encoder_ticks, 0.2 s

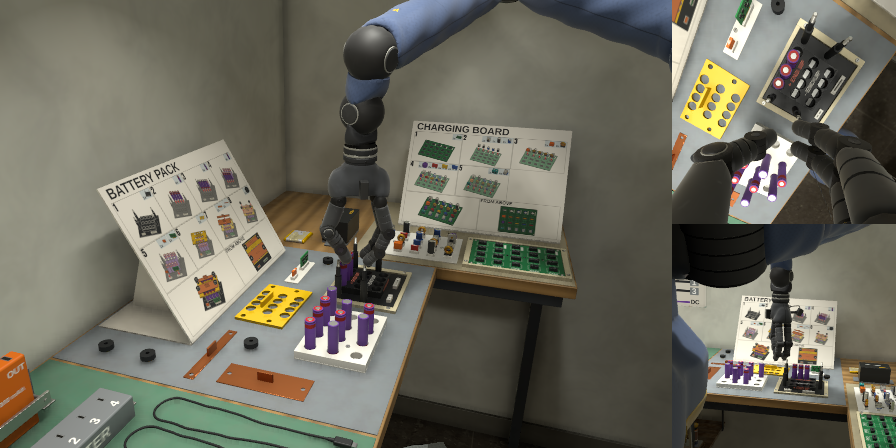R joints 115 44 -124 117 -68 8 -47, 685 -266 919, 1 0 -100, -90 -44 -1, 18, tips 0 -20 177, 15 19 178, -15 20 178. Torso joints 665. Base. Camera 459 615 1320, 27 -90 -35, -96 -30 1
3359,2546,635,3374,1276,2141,1516,18,0,-20,177,15,19,178,-15,20,178,665,0,0,2048

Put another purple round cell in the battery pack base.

3351,2506,658,3409,1281,2138,1575,18,0,-20,177,15,20,178,-15,20,178,663,0,0,2048
